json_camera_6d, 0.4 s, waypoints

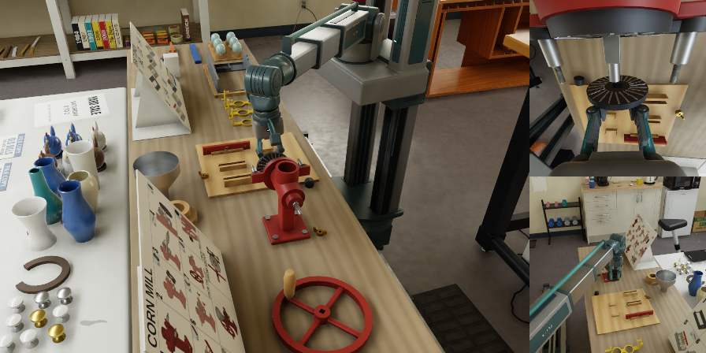R 17 -41 1216, 9 80 59, -97 21 -14, 31. Base. Camera 771, -1 -82 -58
{"arm": {"position": [0.017, -0.041, 1.216], "rotation": [0.242, 0.557, -0.794, -0.966, 0.214, -0.145], "gripper": 0.031}, "base": [0.000, 0.000, 0.000]}

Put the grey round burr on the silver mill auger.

{"arm": {"position": [0.022, -0.054, 1.183], "rotation": [0.242, 0.555, -0.796, -0.967, 0.209, -0.148], "gripper": 0.000}, "base": [0.000, 0.000, 0.000]}
